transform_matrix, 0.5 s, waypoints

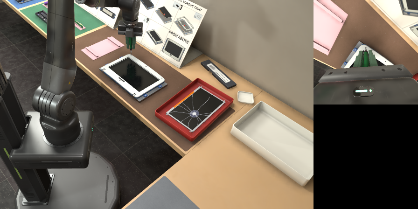R 336 404 85, 0 2 -100, 99 -11 0, 17. Base. Camera 370 -765 900, 7 69 -72, 100 -4 5
matrix: 0.114 0.993 0.002 0.336 0.993 -0.114 0.017 0.404 0.017 0.000 -1.000 0.085; gripper: 0.017
base: 0.000 0.000 0.000

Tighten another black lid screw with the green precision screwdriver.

matrix: -0.860 0.511 -0.007 0.335 0.511 0.860 0.012 0.403 0.012 0.007 -1.000 0.085; gripper: 0.000
